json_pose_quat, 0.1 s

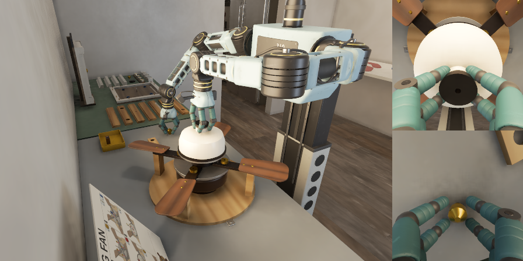R 350 -480 10, 0 0 -100, 86 -51 0, 22, tips 18 -19 131, 19 19 131, -19 19 131, -19 -19 131. L 387 -17 244, 2 1 -100, -2 -100 -1, 19, tips 19 18 130, 19 -17 130, -19 -17 130, -19 18 129. Base. Camera 744 684 631, -38 -80 -46, -90 43 -1
{"right": {"position": [0.350, -0.480, 0.010], "rotation": [0.001, -0.870, -0.493, 0.000], "gripper": 0.022, "thumb": [0.018, -0.019, 0.131], "index": [0.019, 0.019, 0.131], "middle": [-0.019, 0.019, 0.131], "ring": [-0.019, -0.019, 0.131]}, "left": {"position": [0.387, -0.017, 0.244], "rotation": [0.003, -1.000, 0.011, -0.008], "gripper": 0.019, "thumb": [0.019, 0.018, 0.130], "index": [0.019, -0.017, 0.130], "middle": [-0.019, -0.017, 0.130], "ring": [-0.019, 0.018, 0.129]}, "base": [0.000, 0.000, 0.000]}

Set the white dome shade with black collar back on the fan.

{"right": {"position": [0.349, -0.480, 0.010], "middle": [-0.019, 0.020, 0.131]}, "left": {"position": [0.387, -0.017, 0.243], "gripper": 0.005, "thumb": [0.017, -0.008, 0.117], "index": [0.024, 0.022, 0.105], "middle": [-0.015, 0.023, 0.103], "ring": [-0.015, -0.021, 0.103]}}
